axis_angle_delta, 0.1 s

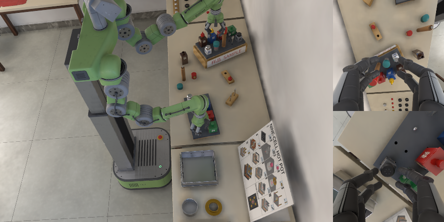R 458 -200 84, 0 0 -100, 69 72 0, 41, tips 18 -29 147, 18 28 147, -18 24 146, -18 -23 145. L 591 336 311, 0 0 -100, -99 11 0, 42, tips 18 29 147, 18 -29 147, -18 -29 147, -18 29 147. Base. Camera 424 -1126 1612, -9 57 -82, 99 -1 -11

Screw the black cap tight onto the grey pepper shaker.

right position: 0.4 0.7 0.0; rotation: 0.00 0.00 1.00 29.0; gripper: 4.0; thumb: 0.0 0.1 0.0; index: 0.0 0.0 0.0; middle: 0.0 0.3 0.0; ring: 0.0 -0.3 0.0
left position: 0.0 0.0 0.0; gripper: 4.2; index: 0.0 -0.1 0.0; middle: 0.0 0.0 0.0; ring: 0.0 0.0 0.0
base: 0.0 0.0 0.0
